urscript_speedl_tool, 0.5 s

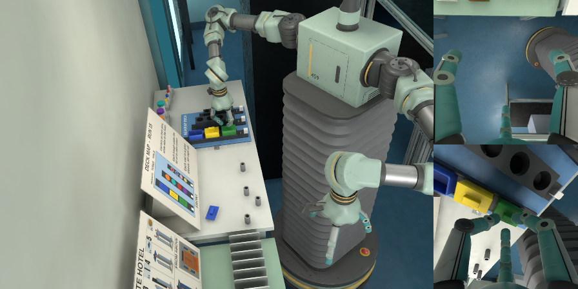R -73 1039 1276, 6 100 0, 100 -6 7, 23, tips 0 -19 146, 17 9 147, -17 10 147. L 218 865 571, 0 100 0, -58 0 82, 142, tips 0 82 147, 71 -41 147, -71 -41 147. Base. Camera 1136, -7 67 74, 99 11 0

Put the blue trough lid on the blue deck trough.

speedl(in_tool([-0.151, -0.035, -0.008, 0.03, -0.03, 0.73]), a=5) # right
rq_move(205) # right
set_thumb([0.000, 0.000, 0.000]) # right
set_index([0.000, 0.000, 0.000]) # right
set_middle([0.000, 0.000, 0.000]) # right
speedl(in_tool([0.000, 0.000, 0.000, 0.00, 0.00, 0.00]), a=5) # left
rq_move(0) # left
set_thumb([0.000, 0.000, 0.000]) # left
set_index([0.000, 0.000, 0.000]) # left
set_middle([0.000, 0.000, 0.000]) # left
set_base([0.000, 0.000, 0.000])
